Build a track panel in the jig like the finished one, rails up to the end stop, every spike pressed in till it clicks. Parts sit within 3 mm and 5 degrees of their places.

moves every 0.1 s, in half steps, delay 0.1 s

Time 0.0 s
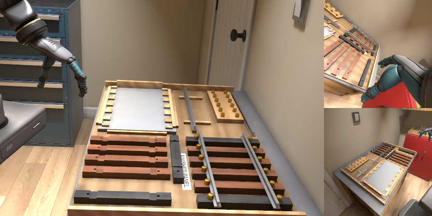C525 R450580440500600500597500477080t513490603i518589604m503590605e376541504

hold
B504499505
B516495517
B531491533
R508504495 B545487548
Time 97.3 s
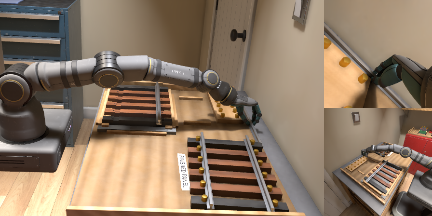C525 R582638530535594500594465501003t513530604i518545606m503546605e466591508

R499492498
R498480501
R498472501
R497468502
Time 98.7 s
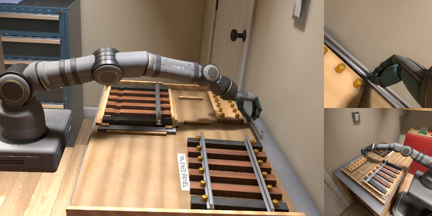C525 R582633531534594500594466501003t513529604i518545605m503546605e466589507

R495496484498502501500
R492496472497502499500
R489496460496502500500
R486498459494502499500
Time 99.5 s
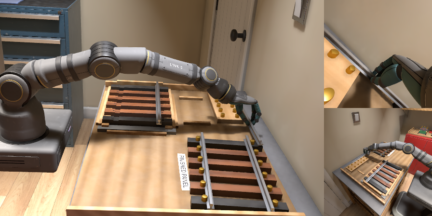C525 R580634523534594497594466501003t513529604i518545605m503546605e464583504

hold
R499500498t501514495i499492497m500497499
hold
hold
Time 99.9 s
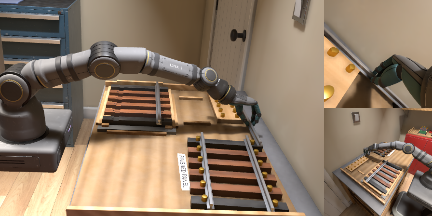C525 R580634523534594496594466501003t513530604i518545606m503546605e464583504

hold
R499500498t501507498i500495498m500498499
Rt500499500i500499500m500499500
Ri500501500m500501500
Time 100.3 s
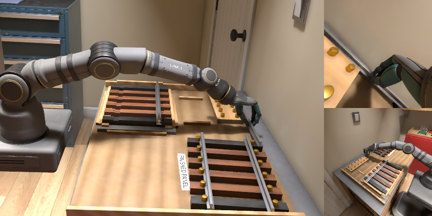C525 R580634523534594496594466501005t512529604i518546606m503547606e464583504

Rt500498500i500502500m500502500
Rt500498500i500502500m500502500
Rt500497500i500503500m500503500
Rt500491500i500510500m500509500
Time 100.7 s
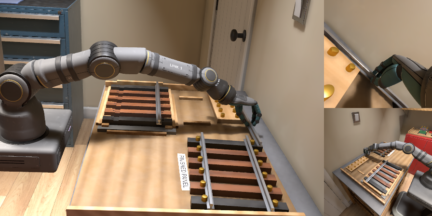C525 R580635523534594496594466501009t512527604i518548606m503549606e464583504

Rt501488500i500511500m500510500
Rt501492500i500509499m501508499
Rt500498500
Rt500502500
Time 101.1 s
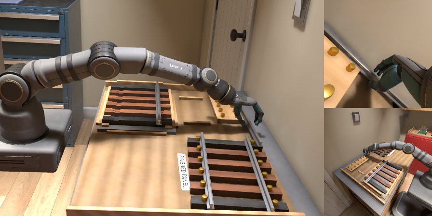C525 R580635523534594496594466501028t513518604i518559605m504559605e464583504

Rm500501500
R500498500
R500496500
R500494500
hold
R499494506497500499500
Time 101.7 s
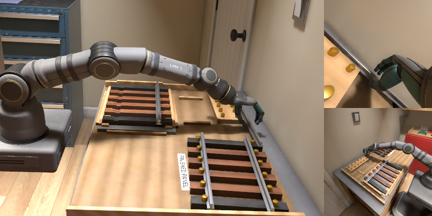C525 R580634523534594496594466501027t513520604i518559605m503559605e464583504

R500496519
R502498529496500500500
R501500532
R500500523
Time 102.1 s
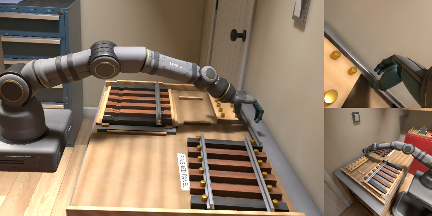C525 R580634526534594495594466501027t513520604i518559605m503559605e464585506

R500500514
hold
hold
hold
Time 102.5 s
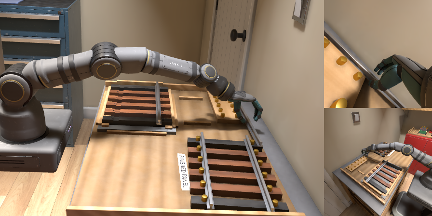C525 R580634528534594494594466501027t513520604i518559605m503559605e464585508

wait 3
R498502497500498500500t500505500i500496500m500495500
R495504496e498494489
R495504496i500496500e499494491
R496502498t500504500i500496500m500495500e502498492
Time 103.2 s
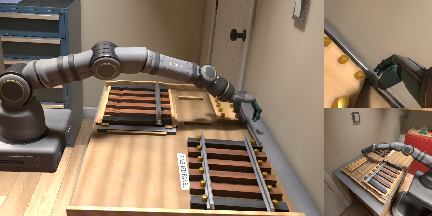C525 R579635528534594495594466502019t513524604i518556605m503555605e464585507

R499502498t500504500i500496500m500495500
R499502498t500504500i500496500m500495500
R500502500t500504500i500496500m500495500
R500502500t500504500i500496500m500495500
